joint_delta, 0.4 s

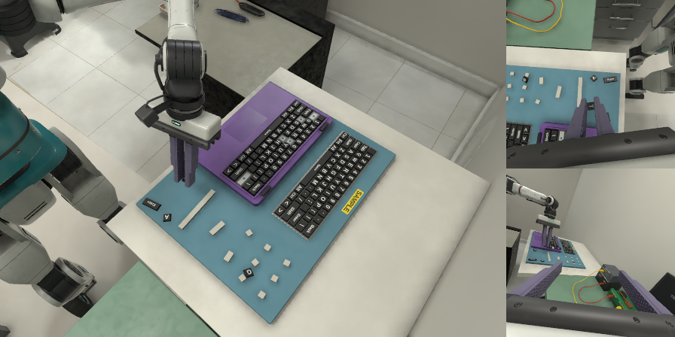R joints 6 29 28 129 -85 80 -49, 432 -206 1117, 54 82 -19, 83 -48 29, 128. L joints 64 70 -63 116 -86 80 -36, 410 256 941, 6 -32 -95, -98 -20 0, 16. Torso joints 380. Base. Camera 747 79 1559, -33 39 -86, 79 62 -2

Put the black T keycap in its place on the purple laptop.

L488541507510468462646498 B500500500
